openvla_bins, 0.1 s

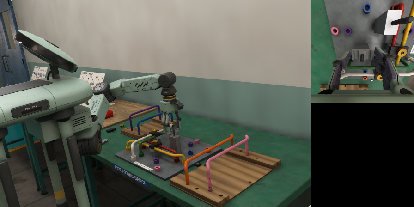R 87 123 1560, 13 96 26, -77 26 -58, 65. Base. Camera 652, -13 -95 -27

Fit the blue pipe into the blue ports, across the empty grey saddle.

126 117 125 128 128 128 139 128 128 128
